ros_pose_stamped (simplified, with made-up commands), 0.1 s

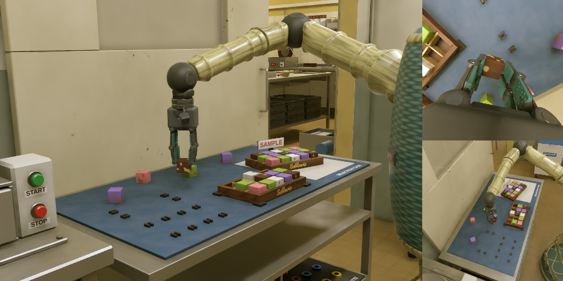R 717 -268 119, 1 -1 -100, 100 -4 1, 36. Camera 444 1023 427, 14 -97 -19, -99 -14 -2
pose: {position: {x: 0.7171, y: -0.2677, z: 0.1188}, orientation: {x: 0.720, y: 0.693, z: 0.001, w: 0.004}}
gripper: {position: 0.0362}

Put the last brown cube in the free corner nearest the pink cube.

pose: {position: {x: 0.6804, y: -0.2681, z: 0.1188}, orientation: {x: 0.587, y: 0.809, z: 0.000, w: -0.001}}
gripper: {position: 0.0354}
